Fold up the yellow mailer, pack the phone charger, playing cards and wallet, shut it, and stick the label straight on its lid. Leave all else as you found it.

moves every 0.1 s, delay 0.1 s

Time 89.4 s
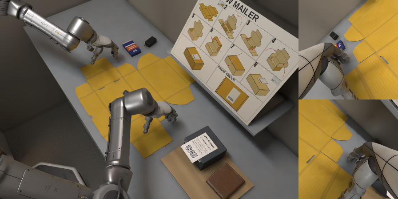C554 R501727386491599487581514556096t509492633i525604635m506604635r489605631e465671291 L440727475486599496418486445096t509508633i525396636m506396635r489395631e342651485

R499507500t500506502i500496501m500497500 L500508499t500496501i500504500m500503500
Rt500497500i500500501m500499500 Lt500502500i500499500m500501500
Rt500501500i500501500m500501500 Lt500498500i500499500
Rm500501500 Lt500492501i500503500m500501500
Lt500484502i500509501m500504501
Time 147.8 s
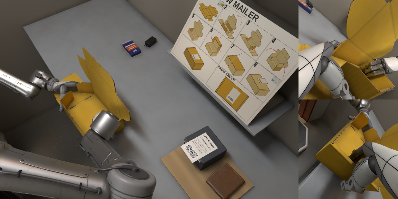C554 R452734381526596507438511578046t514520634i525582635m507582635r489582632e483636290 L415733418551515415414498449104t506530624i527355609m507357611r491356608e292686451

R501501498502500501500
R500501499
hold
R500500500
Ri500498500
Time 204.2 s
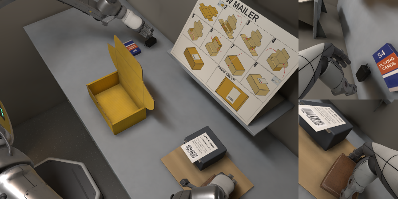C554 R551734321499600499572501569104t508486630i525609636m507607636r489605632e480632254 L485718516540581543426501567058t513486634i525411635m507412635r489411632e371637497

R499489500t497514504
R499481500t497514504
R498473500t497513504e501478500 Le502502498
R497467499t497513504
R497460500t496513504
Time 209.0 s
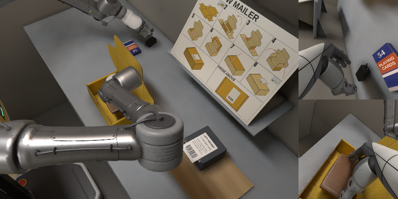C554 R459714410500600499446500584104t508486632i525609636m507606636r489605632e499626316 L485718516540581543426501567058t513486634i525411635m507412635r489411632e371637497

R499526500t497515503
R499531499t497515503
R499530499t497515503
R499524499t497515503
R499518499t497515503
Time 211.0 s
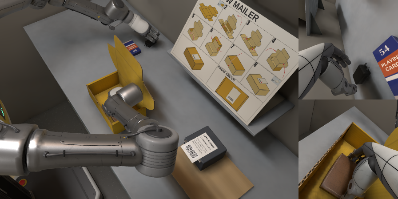C554 R459735411500600500446500584104t508482630i525610635m507608636r489607632e498642318 L493728517540581543426500567058t513486634i525412635m507412635r489412632e381649490

R499485499t500498498i500506497m500509497r500510498 L499516498
R499481499t500500499i500505497m500509496r500511496e503481502 L499512499
R498476499t500503501 L499508499
R497471499i500502499r500504498
R497467498t500502501
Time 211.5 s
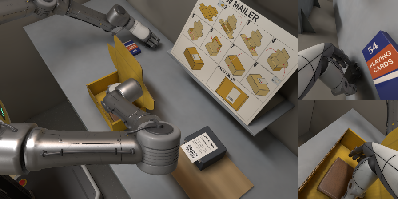C554 R459726411500600500446500584104t508482629i525618632m507618632r489618628e499633317 L493735518540581544426500567058t513486634i525412635m507412635r489412632e383655487

R498465495 L498499498
R500464491
R503465484
R507468475 L499498499
R512475467502499501500
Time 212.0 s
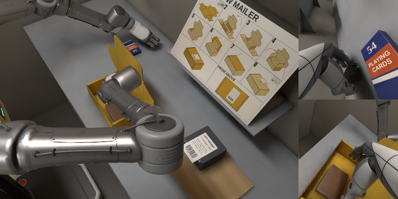C554 R460707406501600500446500584104t508484630i525618631m507619632r489620628e499618308 L493736517540581544426500567058t513486634i525412635m507412635r489412632e383655487

R515482461504498501500e493473460
R519487455507497502500
R523489450511496503500
R524491448514495504500
R525493447515495504500
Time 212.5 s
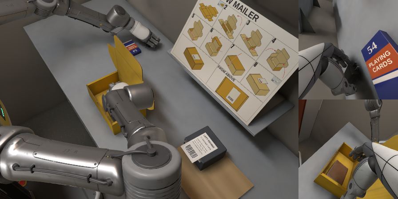C554 R470699384497599515442486580104t508484630i525618631m507619632r489620628e492610277 L493735517540581544426500567058t513486634i525412635m507412635r489412632e383655487

R524494449515495505500
R522495454514495505500
R517496465512496505500e484511473
R512497476509497504500e491506486
R507499487505499502500
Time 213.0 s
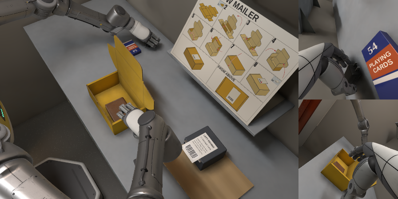C554 R481695362487591539438462569104t508484630i525618631m507619632r489620628e480616255 L493735517540580544426500567058t513486634i525412635m507412635r489412632e383655487

R503500495
hold
hold
hold
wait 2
L497498499
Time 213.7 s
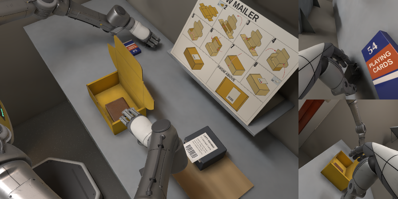C554 R482695359486590541438459567104t508484630i525618631m507619632r489620628e480617254 L493735517540581544426500567058t513486634i525412635m507412635r489412632e383655487

hold
hold
hold
Lt501497500i500503500m500504500r500504500
Lt501496500i500505500m500505500r500505500
Lt501496500i500505500m500505500r500505500
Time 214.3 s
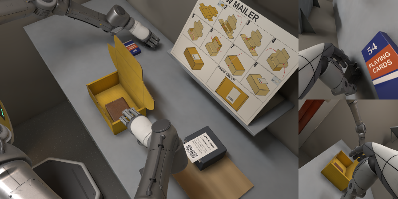C554 R482695359486590541438459567104t508484630i525618631m507619632r489620628e480617254 L493735517540581544426500567053t513484634i524415635m507415635r489415632e382654487

Lt501496500i500505500m500505500r500505500
Lt501496500i500505500m500505500r500506500
Lt501496500i500505500m500505500r500506500
Lt501496500i500504500m500505500r500506500
Lt501496500i500504500m500505500r500506500
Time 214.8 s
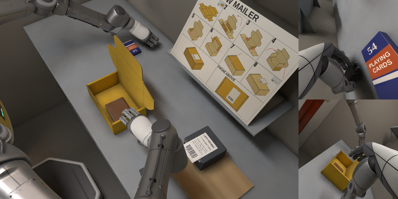C554 R482695359486590541438459567104t508484630i525618631m507619632r489620628e480617254 L493735517540581544426500567039t514478634i524423635m506423635r489424632e382654487

Lt501495500i500504500m500505500r500506500
Lt501495500i500504500m500505500r500506500
Lt500499500i500504500m500501500r500506500
Lt500498500i501500500r500502500
Lt501492498i500502499m500502499
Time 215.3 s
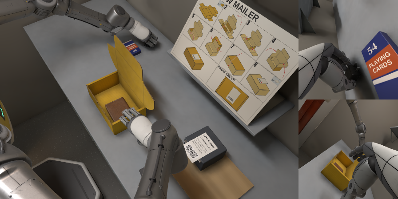C554 R482695359486590541438459567104t508484630i525618631m507619632r489620628e480617254 L493735517540581544426500567033t514476635i525427636m507426636r489433632e382654487

Lt501486497i499505499m500504499
Lt501484496i499507498m500506498
Lt501486497i499508498
Lt501486497i499509498m500507498r500501500
Lt501486497
Lt501486497
Lt501486497
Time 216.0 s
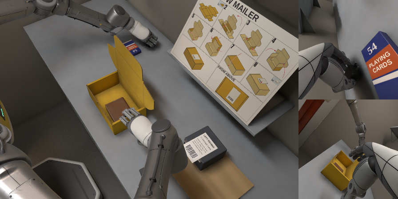C554 R482695359486590541438459567104t508484630i525618631m507619632r489620628e480617254 L493735517540581544426500567030t515473634i524427635m507427636r489433632e382654487

Lt501485497i500508498
Lt501485497
L498498500t501485497
L498497500t501485496
L498493500t501485496
L498486499t501485496
L497479498t501486497
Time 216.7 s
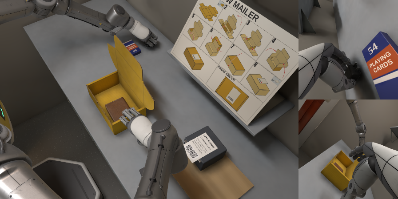C554 R482695360486590541438459567104t508484630i525618631m507619632r489620628e480617254 L493733517540580544425500567030t515473634i525427635m507426636r489433632e381652489

L496474497t501486497
L492467496t501486497
L486460493t501485497
L481459490t501485497
L478465487t501485497
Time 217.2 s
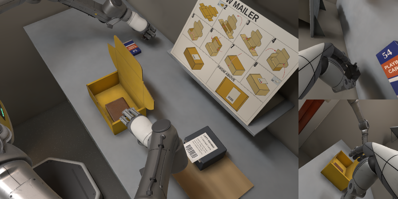C554 R482695360486590541438459567104t508484630i525618631m507619632r489620628e480617254 L489716515540580545425500566030t515473634i525427635m507426636r489433632e373634496

L472474485499501500500t501485496
L465483484499502500500t501485496
L457489482499503500500t501485496
L450491480500504501500t501486497
L446493477500504501500t501486497
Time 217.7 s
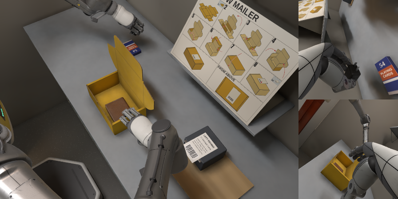C554 R482695360486590541438459567104t508484630i525618631m507619632r489620628e480617254 L471706506541580543427501569030t515473634i525427635m507426636r489433632e354622503

L446496475499504500500t501486497
L447499473499504500500t501485497
L448500471499504501500t501485497
L450501470499504501500
L450501469500504500500
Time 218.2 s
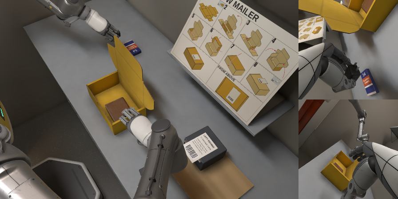C554 R482695360486590541438459567104t508484630i525618631m507619632r489620628e480617254 L444704491544580540432500573030t515473634i525427635m507426636r489433632e330619504

L452501471500504500500
L457501474499503501500
L466501472499503501500
L477501467500504500500
L489501458500504500500
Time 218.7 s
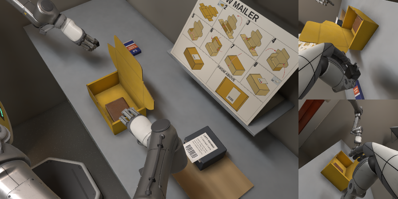C554 R482695360486590541438459567104t508484630i525618631m507619632r489620628e480617254 L422704476546580538436500577030t515473634i525427635m507426636r489433632e314618502

L501500447499503501500
L510499441499504501500e544505507
L517499442500504500500e555509506
L527502450500504500500
L539506458500504500500
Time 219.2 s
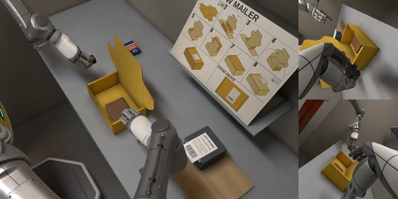C554 R482695360486590541438460567104t508484630i525618631m507619632r489620628e480617254 L427705448549580534442500581030t515473634i525427635m507426636r489433632e337623504

L545509468500504500500
L542510477500503500500
L529507486
L512502494499501499500
hold
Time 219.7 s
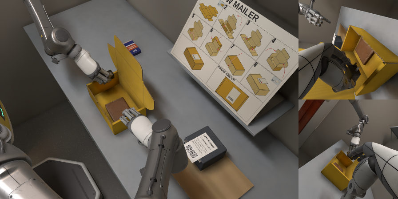C554 R483695359486590541438459567104t508484630i525618631m507619632r489620628e480617254 L447710434549581532446500584030t515473634i525427635m507426636r489433632e360629501

hold
hold
hold
L500500501
L500500501
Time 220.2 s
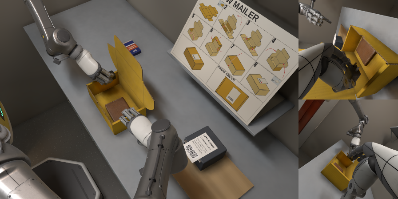C554 R482695359486590541438459567104t508484630i525618631m507619632r489620628e480617254 L447709435550581531446501584030t515473634i525427635m507426636r489433632e360629501

L500500501
R498499500 Le504497499
hold
hold
L502501498
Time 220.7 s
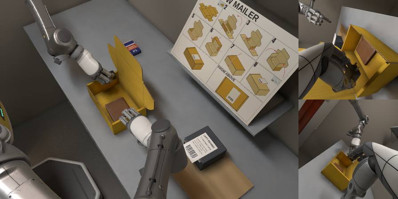C554 R482695359486590541438459567104t508484630i525618631m507619632r489620628e480617254 L447710435550581531446501584030t515473634i525427635m507426636r489433632e361629501

L504505495
L506510494
L506513494
L504517496
L501521498
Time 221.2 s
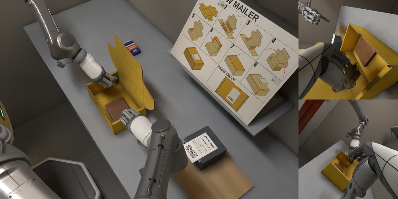C554 R482695359486590541438459567104t508484630i525618631m507619632r489620628e480617254 L451715432550581531446501584030t515473634i525427635m507426636r489433632e365635499

L499528500
L499531500
L499528500
L499522500
L498515500e501512496
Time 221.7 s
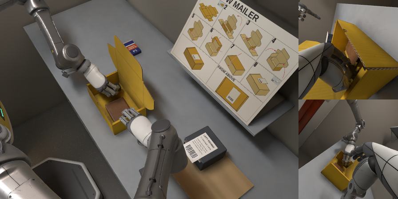C554 R482695359486590541438459567104t508484630i525618631m507619632r489620628e480617254 L451730432550581531446501584030t515473634i525427635m507426636r489433632e364649497

L499511500e502508497
L499508500e500507498
L499505500e499506499
hold
hold
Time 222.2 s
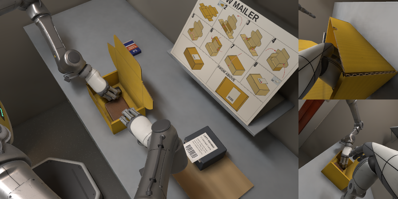C554 R482695359486590541438459567104t508484630i525618631m507619632r489620628e480617254 L451734432550581531446501584030t515473634i525427635m507427636r489433632e364651496

L499501501501500500500
hold
hold
L499499500500500500500
hold
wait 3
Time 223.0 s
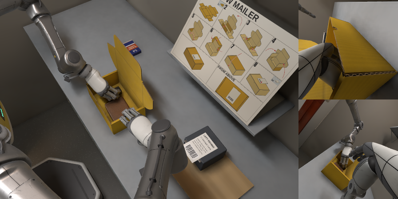C554 R482695359486590541438459567104t508484630i525618631m507619632r489620628e480617254 L451734432550581532446501584030t515473634i525427635m507427636r489433632e364651496

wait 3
Lt503486497
Lt501493499i499503499m500503499
Lt500501500i500499500m500500501
Lm500499500r500499500
hold
Lt500501500i500499500m500499499r500498500
Li500498500m500498500r500498500
Lt499505499i500493500m500495500r500494500
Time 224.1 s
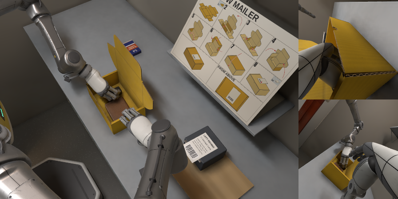C554 R482695359486590541438459567104t508484630i525618631m507619632r489620628e480617254 L451734432550581532446501584034t514475635i525426635m507425636r489431632e364651496

Lt499507499i500490500m500493500r500490500
Lt499507499i500490500r500489500
Li500493500m499498500r500492500
Li500498500
Li500501500
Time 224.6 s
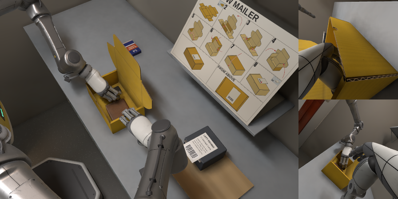C554 R482695359486590541438459567104t508484630i525618631m507619632r489620628e480617254 L451734432550581532446500584050t513482634i525415635m507418636r489419632e364651496

hold
Lt500500501i500502500
L499497500i500503500
L498494500t500498500
L498489500
L499484500
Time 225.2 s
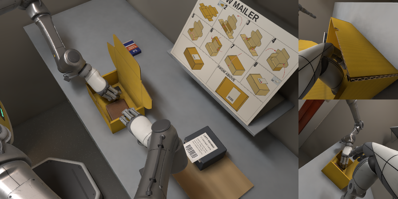C554 R482695359486590541438459567104t508484630i525618631m507619632r489620628e480617254 L451732432550580532446501584046t513481634i525418635m506418636r489418632e364649497

L498480500t500499500
L497476500
L497472500
L497469499
L493465503e498466505
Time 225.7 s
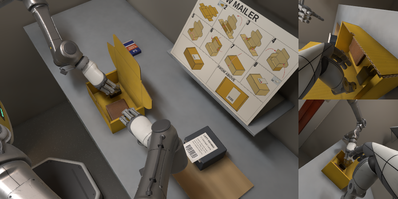C554 R482695359486590541438459567104t508484630i525618631m507619632r489620628e480617254 L450719432550580532446501584046t514480634i525419635m506418636r489418632e364638499

L487461510
L479466517500499501500
L471478521499496501500
L463489523497489503500
L456496523495480506500
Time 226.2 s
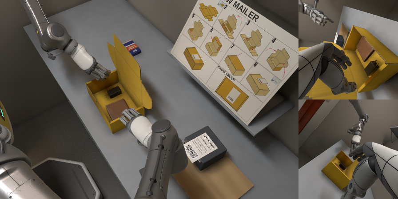C554 R482695359486590542438459567104t508484630i525618631m507619632r489620628e480617254 L438705440546582534440501580045t514480634i525419635m506418636r489418632e349624503

L460498530494475508500e464488503
L470499541493476507500e463484500
L482499552493477506500
L488499559492477505500
L496498557492478504500
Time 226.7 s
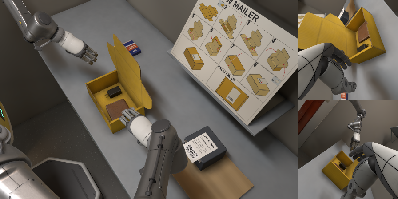C554 R482695359486590541438459567104t508484630i525618631m507619632r489620628e480617254 L423704464520591536412501547045t514480634i525419635m506418636r489418632e328616504

L505498548492478504500
L519498538492478503500
L532497529492478502500e531497501
L542498527493478501500e542498501
L549497529493477500500
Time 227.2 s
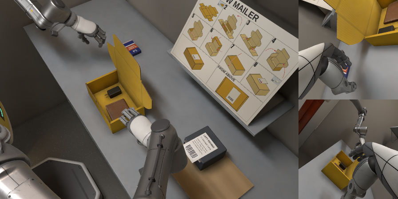C554 R482695360486590541438460568104t508484630i525618631m507619632r489620628e480617254 L434704484503597525400501508045t514480634i525419635m506418636r489418632e335613504

L551497531492478499500
L549497530492478499500
L545506528492477498500e543512495
L543519525491475496500e542524494
L536532521492476495500e536536494
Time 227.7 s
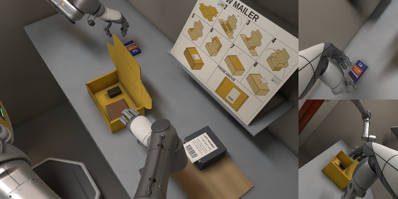C554 R482695359486590541438460567104t508484630i525618631m507619632r489620628e480617254 L459707500497600507406500465045t514480634i525419635m506418636r489418632e357617502

L528538516494479496500
L517530510497486497500
L506514503499494497500
hold
hold
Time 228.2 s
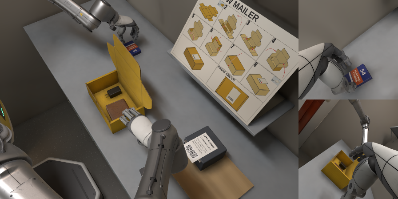C554 R482695360486590541438460567104t508484630i525618631m507619632r489620628e480617254 L467719504501600499416501446045t514480634i525419635m506418636r489418632e365629500

L499500499
hold
hold
L499500499
hold
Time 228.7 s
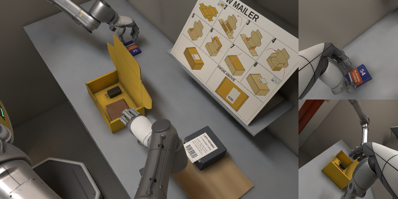C554 R482695360486590541438459567104t508484630i525618631m507619632r489620628e480617254 L468719504501600500416501446045t514480634i525419635m506418636r489418632e365630500

L499499499
hold
hold
L500500501t500502500i500498500m500498499r500498500
L501501501t499506500i500494500m500494499r500494500
L501502501t499509500i500491500m500491500r500491500
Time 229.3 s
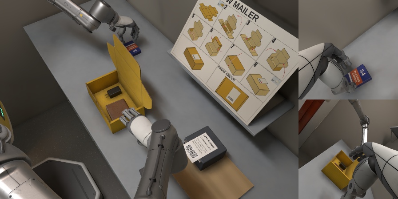C554 R482695359486590541438459567104t508484630i525618631m507619632r489620628e480617254 L468720504501600500416501446050t513482634i525416635m506416635r489416632e365630500

L502504501t498510500i500490500m500490500r500490500
L502505502t498511500i500489500m500489500r500489500
L503506503t498510500i500491500m500490500r500491499
L502507503t499506500i500494500m500494500
L502508502
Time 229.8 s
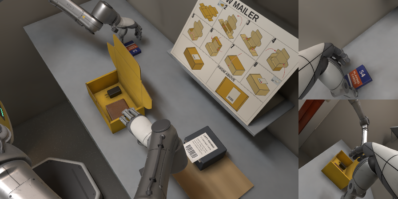C554 R482695359486590541438459567104t508484630i525618631m507619632r489620628e480617254 L470723506501600500416501446080t511497634i525401635m506401635r489401631e367633499

L502508501r500499500
L501508501
L500510501
L500512500
L499515500
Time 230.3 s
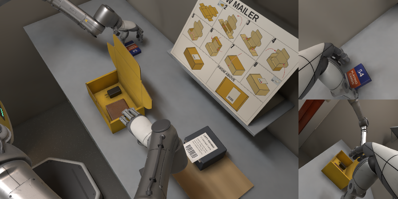C554 R482695359486590541438459567104t508484630i525618631m507619632r489620628e480617254 L471729506501600500416501446081t511498634i525400635m506400635r489400631e369637498

L499518500e508512495
L499517500e508511495
L499512500e506510496
L498506500e503508498
Le502504499
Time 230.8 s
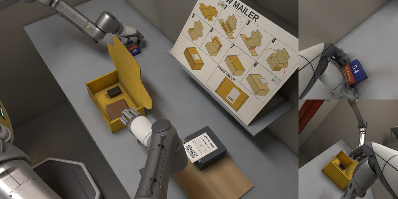C554 R482695359486590541438459567104t508484630i525618631m507619632r489620628e480617254 L471736506501600500416501446081t511498634i525400635m506400635r489400631e371642496

hold
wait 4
L498498500
hold
hold
hold
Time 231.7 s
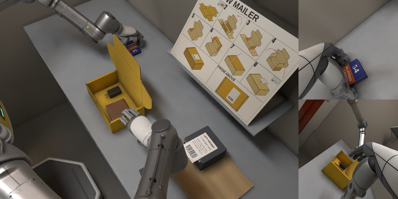C554 R482695359486590541438459567104t508484630i525618631m507619632r489620628e480617254 L471736506501600500416501446081t511498634i525400635m506400635r489400631e370642496

Lt500498500i500504500m500504500r500504500
Lt501494500i500507500m500507500r500508500
Lt501491500i500510500m500510500r500510500
Lt502490500i500511500m500510500r500511500
Lt502490500i500511500m500511500r500511500
Lt502490500i500511500m500511500r500511500
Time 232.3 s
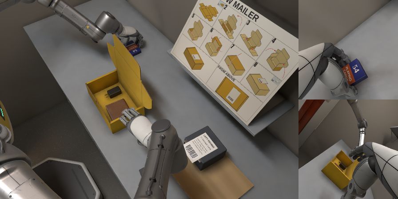C554 R482695359486590541438459567104t508484630i525618631m507619632r489620628e480617254 L471736506501600500416501446059t512488634i525413635m506412635r489412631e370642496

Lt500502500i500507500m500511500r500507500
Lt500496500i500501500m500499500r499500500
Lt501488499i500501499m500498499r500501500
Lt502481498i499503499m500498499r500501500
Lt501483498m500502499r500501500
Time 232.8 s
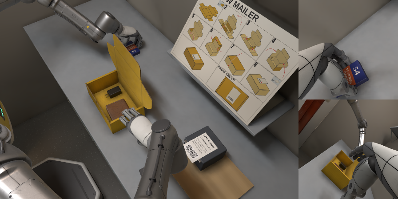C554 R482695359486590541438459567104t508484630i525618631m507619632r489620628e480617254 L471736506501600500416501446055t512487634i525416635m506415635r488416632e370642496

Lt501484498i499509499m500506499
Lt501485498
Lt501485498
Lt501484498i500509499
Lt501484498m500505499
Lt501484498
L499497500t501485498
L499492499t501485498
L499485499t501484498
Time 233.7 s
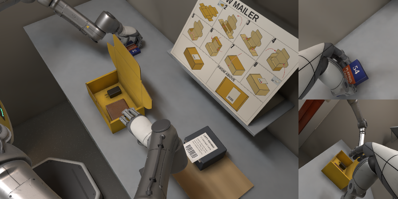C554 R482695360486590541438459567104t508484630i525618631m507619632r489620628e480617254 L471735506501600500416501446053t513486634i525417635m506416635r488416632e370641497

L498478500t501484498r501503499
L498471500t501484498
L498464500t501484498
L498456498t501484498r500502500e498468504
L496455498t501484498e497467504
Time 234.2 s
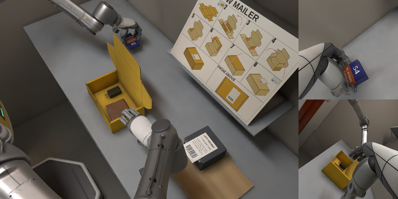C554 R482695360486590541438459567104t508484630i525618631m507619632r489620628e479617254 L470719506502600500416502446053t513486634i525417635m506416635r489416631e367630499

L494460497500501501500t501484498e495469502
L484467491500506501500t501484498
L465477481500513501500t501484498
L452485474500519500500t501484498
L448492470500521500500t501484498e454485507
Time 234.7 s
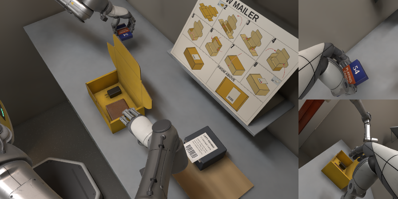C554 R482695359486590542438459567104t508484630i525618631m507619632r489620628e480617254 L458703499501600501408502461053t513486634i525417635m506416635r489416631e352617503

L448498469499520501500t501484498
L447500468499519501500t501484498
L449501469499519501500t501484498
L451501470499519501500t501484498
L459501471499519501500t501484498e475488497
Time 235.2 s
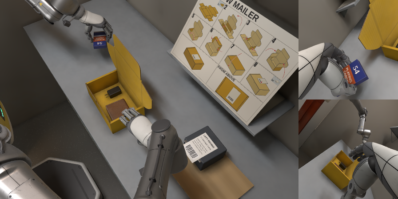C554 R482695360486590541438459567104t508484630i525618631m507619632r489620628e480617254 L431703482502600501400502495053t513486634i525417635m506416635r489416631e329612503

L468501472499519501500t501484498
L481501464499520501500t501484498
L494500451499520501500t501484498
L505500442499519501500t501484498
L513500439500519501500t501484498
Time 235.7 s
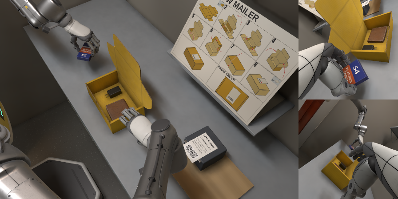C554 R482695360486590541438460568104t508484630i525618631m507619632r489620628e480617254 L424703460501600500405501530053t513486634i525417635m506416635r489416631e331610503

L520500441500519500500t501484498e556501499
L526501446499520500500t501484498e564496494
L533502450499522500500t501484498
L538504449500524500500t501484498
L540505449500523500500t501484498
